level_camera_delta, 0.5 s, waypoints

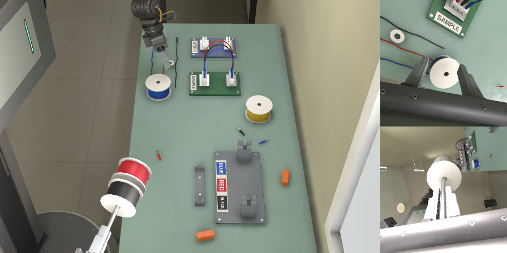R -193 1080 661, 30 -5 95, 2 100 5, 10. L -85 1246 1445, 28 95 -17, 21 -23 -95, 55. Base. Camera 1358, 0 74 67, 100 0 0

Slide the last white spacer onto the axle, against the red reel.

R500498501503500499490 L505535599526496503500
